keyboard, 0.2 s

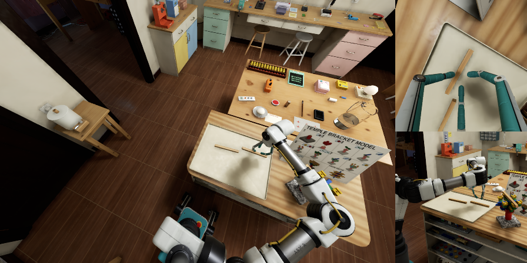R 413 854 319, 0 100 -1, -40 -1 -92, 36, tips 0 -25 200, 21 12 200, -21 13 199. Base. Camera 932, -1 88 48, 100 1 0

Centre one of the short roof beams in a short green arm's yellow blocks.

> a1 f5 w1
